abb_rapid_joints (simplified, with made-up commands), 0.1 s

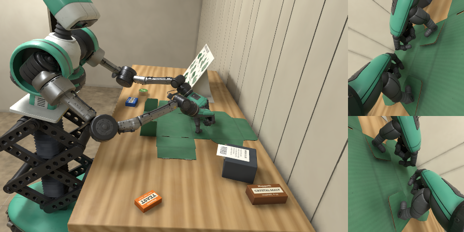R joints 59 15 -38 74 34 -52 -14, 715 -55 14, 35 -4 -94, 71 66 24, 29, tips 16 16 107, 16 78 108, 6 43 74, -10 40 66, -22 39 60. L joints 61 18 -44 76 34 -51 -8, 710 57 14, 34 5 -94, -73 65 -23, 29, tips 15 -17 107, 16 -78 107, 6 -44 74, -10 -40 66, -21 -39 60. Torso joints 168. Base. Camera 489 -1100 589, 6 90 -44, 100 -2 9
T_ROB_R: MoveAbsJ [58.9,15.3,-38.1,74.3,33.7,-51.9,-14.2], v10, fine, tool0;
T_ROB_R: g_MoveTo 29.3;
T_ROB_R: Set_thumb [15.8,16.4,106.7];
T_ROB_R: Set_index [15.9,77.9,107.6];
T_ROB_R: Set_middle [6.0,43.4,74.4];
T_ROB_R: Set_ring [-9.9,40.4,66.1];
T_ROB_R: Set_little [-21.6,39.2,59.6];
T_ROB_L: MoveAbsJ [61.0,18.5,-43.6,75.8,34.3,-51.4,-8.4], v10, fine, tool0;
T_ROB_L: g_MoveTo 29.3;
T_ROB_L: Set_thumb [15.1,-16.5,106.8];
T_ROB_L: Set_index [16.1,-77.8,107.5];
T_ROB_L: Set_middle [6.1,-43.8,74.2];
T_ROB_L: Set_ring [-9.6,-40.1,66.4];
T_ROB_L: Set_little [-21.2,-39.1,59.9];
Set_torso [167.6];
Set_base [0.0,0.0,0.0];

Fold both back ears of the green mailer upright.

T_ROB_R: MoveAbsJ [59.8,15.6,-38.0,74.9,35.1,-53.4,-15.2], v40, fine, tool0;
T_ROB_R: Set_thumb [17.6,15.6,106.7];
T_ROB_R: Set_index [15.9,78.4,107.5];
T_ROB_R: Set_middle [6.0,43.7,73.9];
T_ROB_R: Set_little [-21.4,39.3,59.7];
T_ROB_L: MoveAbsJ [61.8,18.9,-43.3,76.6,36.0,-52.5,-9.7], v40, fine, tool0;
T_ROB_L: g_MoveTo 29.8;
T_ROB_L: Set_thumb [15.6,-16.4,107.0];
T_ROB_L: Set_index [16.0,-78.1,107.6];
T_ROB_L: Set_ring [-9.7,-40.1,66.4];
T_ROB_L: Set_little [-20.5,-39.1,59.7];
Set_base [-0.1,-0.2,0.0];
